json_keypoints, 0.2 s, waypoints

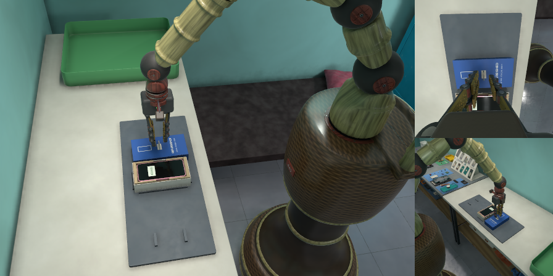R 617 -146 91, 0 0 -100, -100 0 0, 26. Camera 710 718 1003, -20 -66 -72, -97 22 6
{"arm": {"points": [617.3, -146.8, 211.4, 640.2, -146.4, 91.3, 593.9, -146.3, 91.4]}}

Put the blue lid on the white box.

{"arm": {"points": [616.3, -147.5, 200.8, 639.1, -147.3, 80.8, 592.8, -146.8, 80.9]}}
